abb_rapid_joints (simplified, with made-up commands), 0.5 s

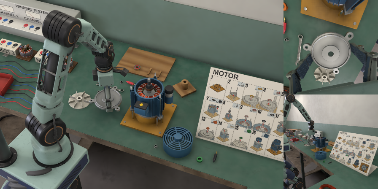R joints 19 17 22 128 -11 36 63, 394 7 61, -1 0 -100, -79 -62 0, 118. Torso joints 296. Camera -557 -752 1358, 58 36 -73, 51 -86 -2
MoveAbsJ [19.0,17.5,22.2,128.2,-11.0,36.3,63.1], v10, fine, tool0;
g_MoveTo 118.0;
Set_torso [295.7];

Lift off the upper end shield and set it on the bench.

MoveAbsJ [16.1,24.2,19.1,129.7,-16.7,28.1,68.2], v100, fine, tool0;
g_MoveTo 131.2;
